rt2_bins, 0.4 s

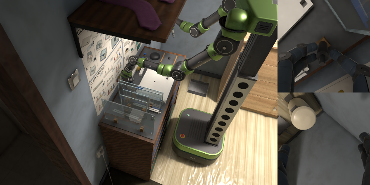R 560 -566 918, 16 -51 -84, 82 -40 41, 126, tips 0 -75 146, 12 74 147, -12 74 147. L 683 199 870, -1 0 -100, 71 70 0, 23, tips 0 20 145, 12 -20 147, -12 -20 147. Base. Camera 185 1222 2105, 23 -60 -76, -93 -36 0

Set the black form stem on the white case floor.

0 128 128 128 128 128 128 0 128 128 128 128 128 128 128 128 128 128 128 128 128 128 128 255 128 124 128 128 132 128 128 131 128 128 128 128
